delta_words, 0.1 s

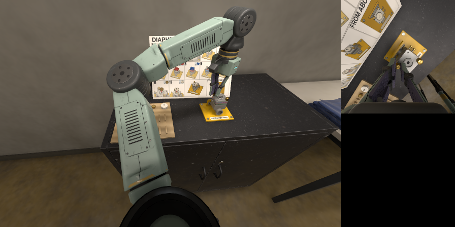R 195 313 449, -1 100 0, 66 1 -75, 10. Camera 423, 0 71 71, 100 0 0

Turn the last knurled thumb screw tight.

R up 1 open 10
